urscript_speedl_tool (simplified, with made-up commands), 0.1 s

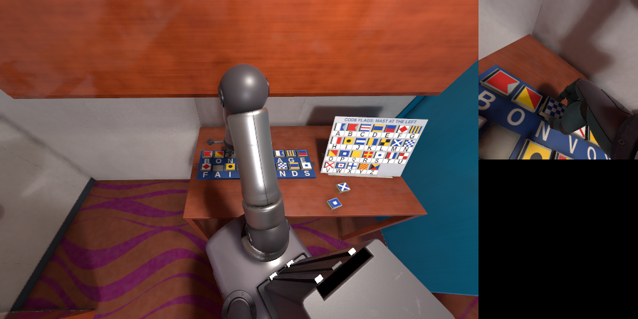R -51 697 570, -5 100 1, -1 -1 100, 23, tips 15 20 124, 15 72 126, 6 45 64, -10 43 57, -22 42 52. Base. Camera 747, 0 81 59, 100 0 0

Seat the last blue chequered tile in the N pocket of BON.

speedl(in_tool([-0.006, 0.002, 0.014, 0.00, 0.04, 0.00]), a=5)
rq_move(233)
set_thumb([0.002, -0.025, 0.005])
set_index([-0.002, 0.018, 0.008])
set_middle([0.000, 0.000, 0.010])
set_ring([0.000, 0.000, 0.000])
set_little([0.000, 0.000, 0.000])
set_base([0.000, 0.000, 0.00])
